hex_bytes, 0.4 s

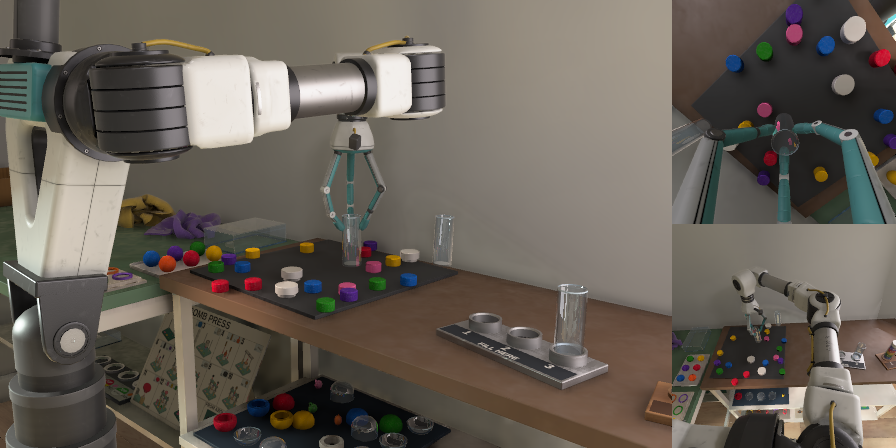R 31 290 1347, 0 100 0, -89 0 46, 33, tips 0 -21 199, 20 12 199, -20 12 199. Base. Camera 388, 0 21 98, 100 0 0

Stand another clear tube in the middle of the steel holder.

87174755A800800800E5C8008008007F57F47FB800800800800800800
